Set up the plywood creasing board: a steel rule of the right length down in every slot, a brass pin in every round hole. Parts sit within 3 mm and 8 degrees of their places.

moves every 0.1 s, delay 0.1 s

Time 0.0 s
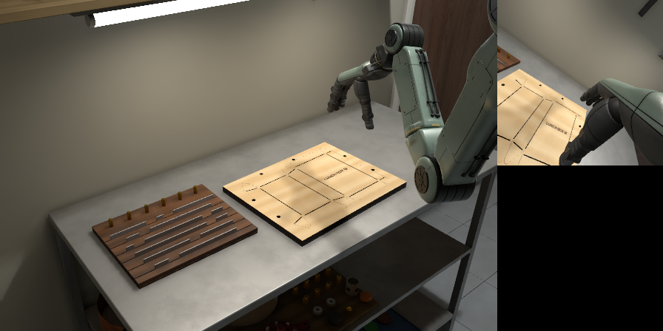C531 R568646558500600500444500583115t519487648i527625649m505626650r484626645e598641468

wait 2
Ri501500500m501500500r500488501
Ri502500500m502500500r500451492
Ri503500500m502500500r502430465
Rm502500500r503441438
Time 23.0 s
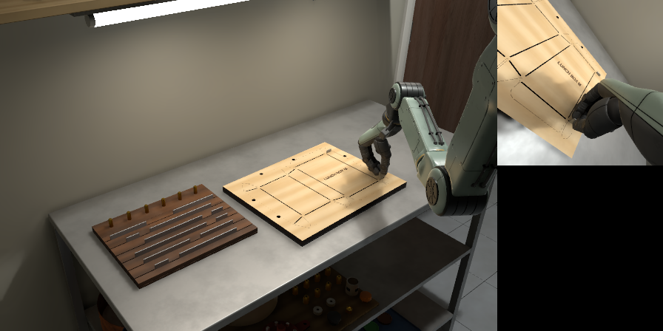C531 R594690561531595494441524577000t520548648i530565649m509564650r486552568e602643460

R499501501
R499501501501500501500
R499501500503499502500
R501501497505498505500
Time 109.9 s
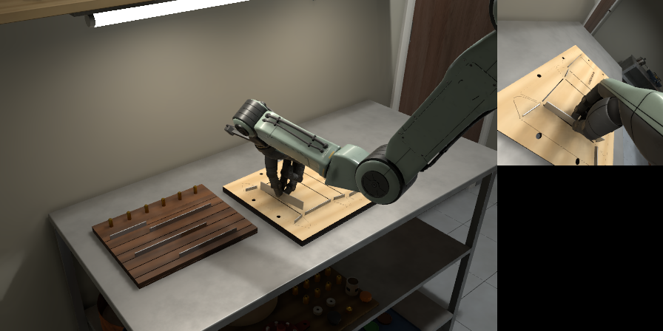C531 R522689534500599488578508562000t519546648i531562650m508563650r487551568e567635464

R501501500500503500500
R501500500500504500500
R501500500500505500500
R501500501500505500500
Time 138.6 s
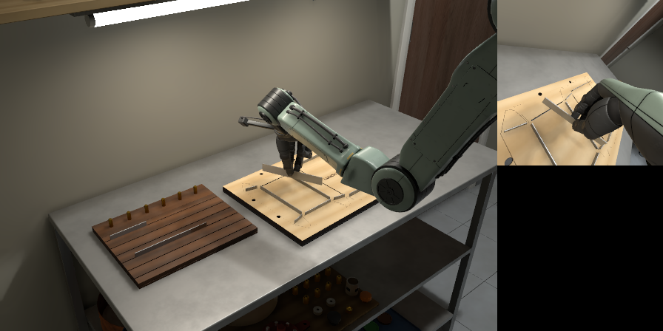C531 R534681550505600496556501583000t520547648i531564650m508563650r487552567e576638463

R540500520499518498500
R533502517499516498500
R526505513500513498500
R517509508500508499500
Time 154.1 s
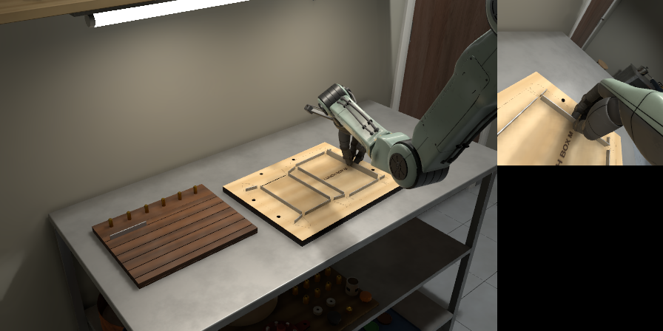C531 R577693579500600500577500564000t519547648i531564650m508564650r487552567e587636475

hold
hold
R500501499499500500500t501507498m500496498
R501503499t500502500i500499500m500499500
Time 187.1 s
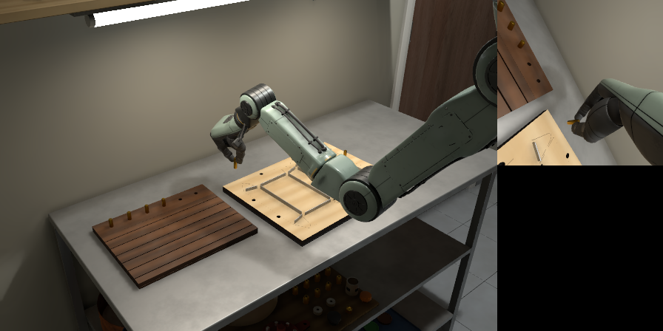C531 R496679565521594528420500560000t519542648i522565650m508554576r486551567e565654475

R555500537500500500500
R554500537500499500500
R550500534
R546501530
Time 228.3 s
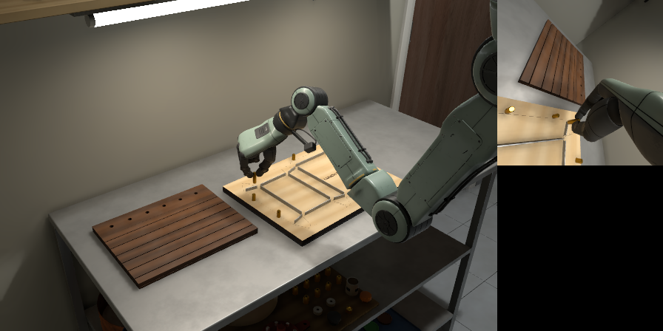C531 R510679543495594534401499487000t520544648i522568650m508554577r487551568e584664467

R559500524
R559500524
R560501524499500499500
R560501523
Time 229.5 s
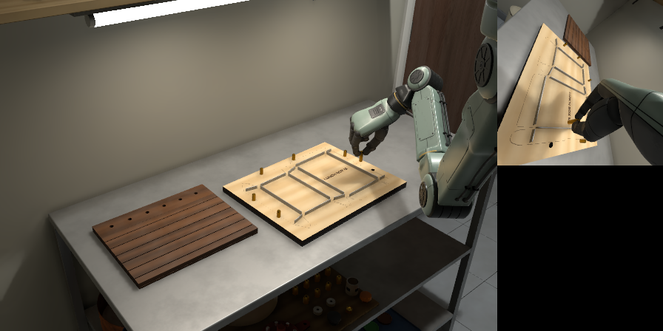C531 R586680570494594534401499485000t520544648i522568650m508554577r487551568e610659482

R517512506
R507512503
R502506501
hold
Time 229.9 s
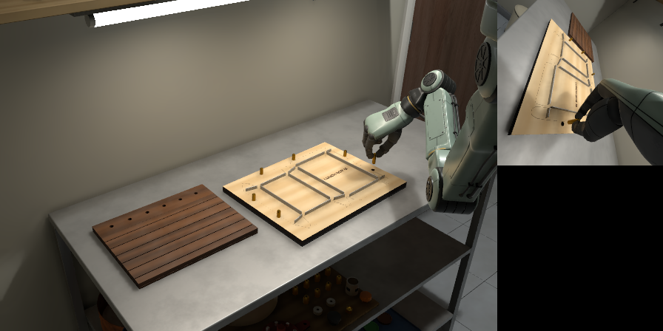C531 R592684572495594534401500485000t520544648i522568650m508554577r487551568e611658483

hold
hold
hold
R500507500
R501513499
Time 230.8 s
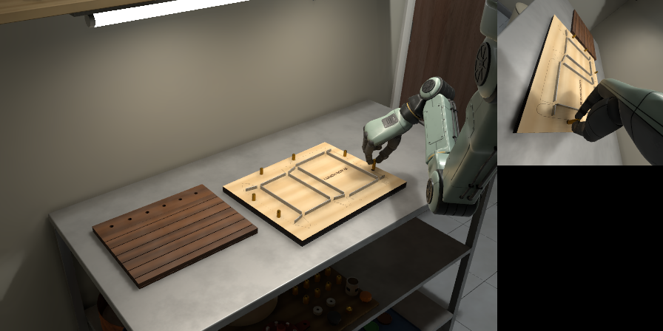C531 R592689573495594534401500485000t520544648i522568650m508554577r487551568e611659482

R499503500
R500503500
hold
hold
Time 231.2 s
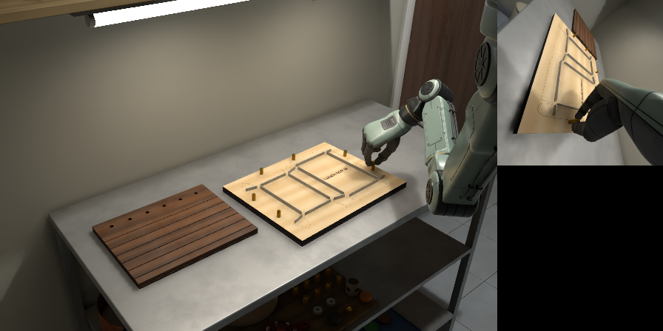C531 R592691573495594534401500485000t520544648i522568650m508554577r487551568e611659481

hold
R500502500
R500504500
R500505500
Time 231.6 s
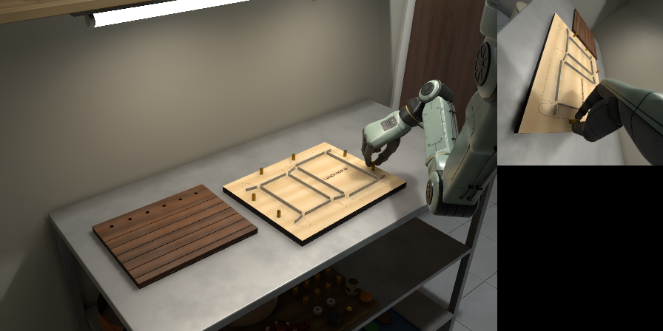C531 R592691573495594534401500485000t520544648i522568650m508554577r487551568e611659481

R500504500
hold
hold
R500500500
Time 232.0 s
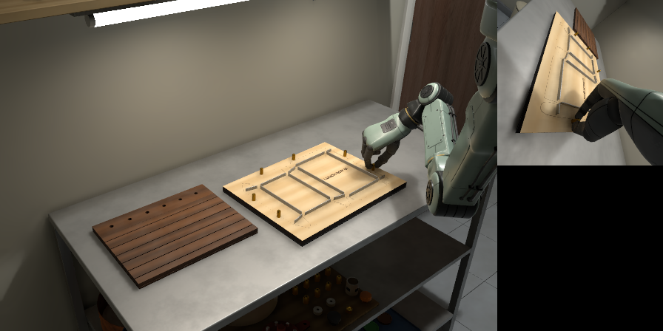C531 R592693573495594534401500485000t520544648i522568650m508554577r487551568e611659481

hold
Rt501506498i501494498m500500499r500501500
R500501500t500502499i500498499
Rt500499500i500501500m500500501r500499500
R500501500m500500501r500499500
Rt500499500i500501500
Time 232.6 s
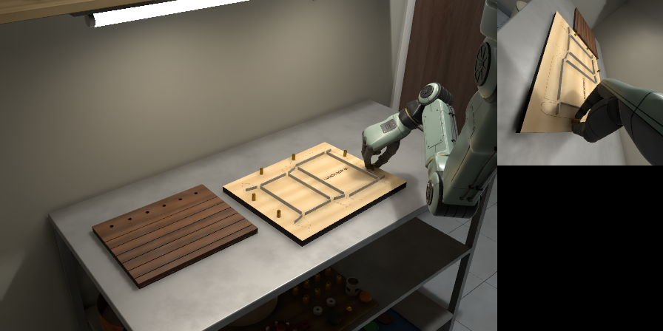C531 R592693573495594534401500485000t519542648i522569650m508554577r487551568e611659481

Rt500499500i500501500
Rt500497500i499503500
Rt500495500i499507500m500500502r500499503
Ri499507500m500501505r500499506
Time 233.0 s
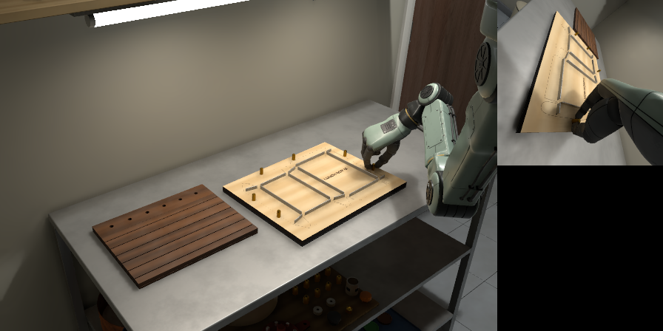C531 R592693573495594534401500485003t519540648i521571650m508554577r487550568e611659481

Ri499504500m500501506r500498509
R500499500m500499508r500499507
R500493500t500496500i499503500m500498505r500500505
R500485500t500492501i499507500m500499505r500500503
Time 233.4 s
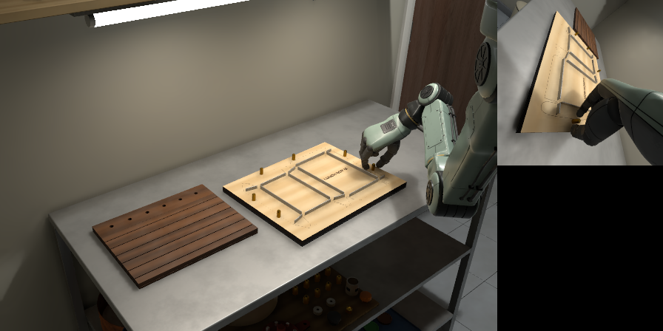C531 R592693573495594534401500485009t519537648i521577650m508553585r487548577e611659481

R501477502498502500500t500489501i499510500
R503473504497505500500t500489500i499511500
R505476508495508499500t500489500i499511500m500500501
R507481511493512499500t500489500i500511500
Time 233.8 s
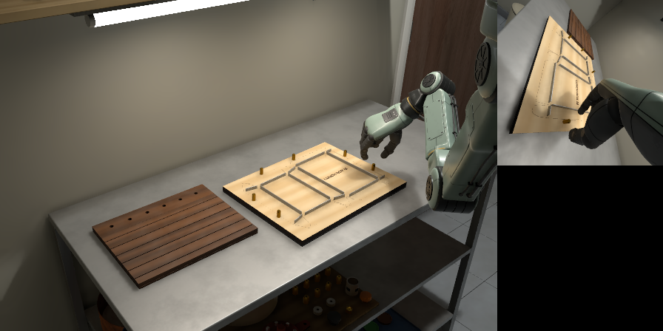C531 R593682574497595531400500491027t519525649i519588650m508553589r487548579e612657486

R508487513491515500500t500488500i500511500
R509491515490517501500t500488500i500511500
R510491516490517501500t500489500i500511500
R510489515491516501500t500489500i500510500
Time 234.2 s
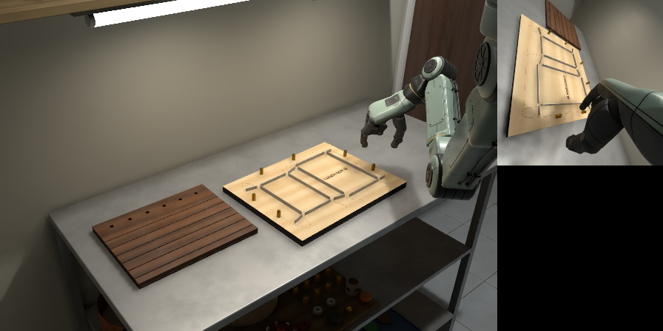C531 R597677579502598517401500514049t519510649i519603650m508553589r487548579e614652493

R510489513492515501500t500489500i500510500
R509491511493514502500t500489500i500510500
R507493510495512502500t500489499i500511499
R506494508496509502500t501490498i501510498
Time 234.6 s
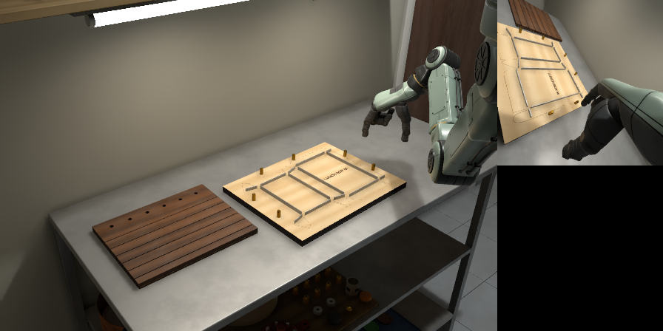C531 R602673584502600504407500536070t519496649i519617650m508553589r487548579e616647498

R504497506497506501500
R502499504498504501500t500496499
R501500502t500498500
R501500500500501500500
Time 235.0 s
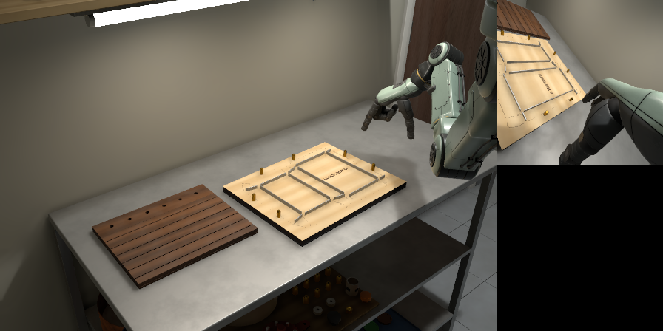C531 R603672587500600500410500544082t519487647i520625648m508553589r487548579e617646500

hold
hold
hold
hold
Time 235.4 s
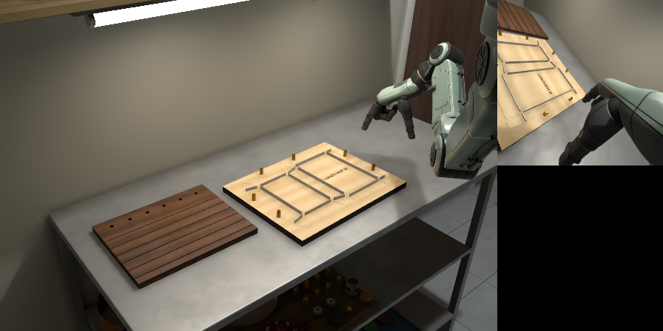C531 R603672587500600500410500544083t520487647i520625648m508553589r487548579e617646499

hold
hold
hold
hold
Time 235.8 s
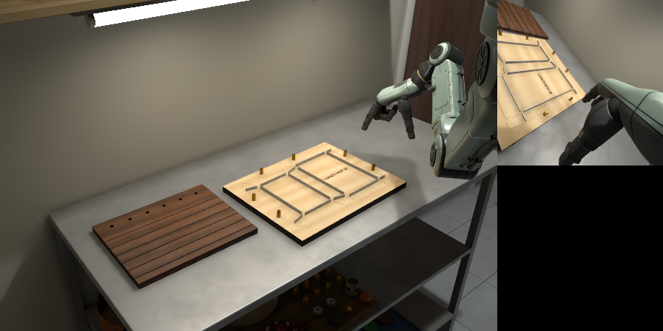C531 R603672587500600500410500544083t520487647i520625648m508553589r487548579e617646499

hold
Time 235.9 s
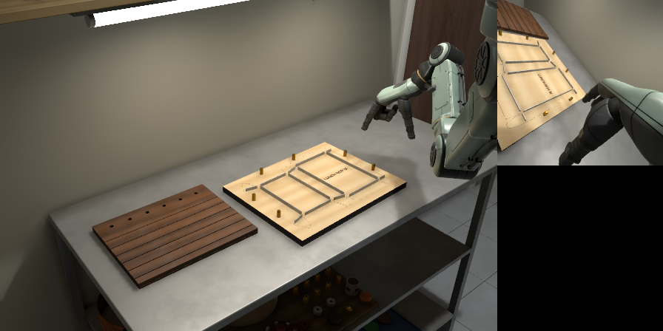C531 R603672587500600500410500544083t520487647i520625648m508553589r487548579e617646499

hold
hold
hold
hold
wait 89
done
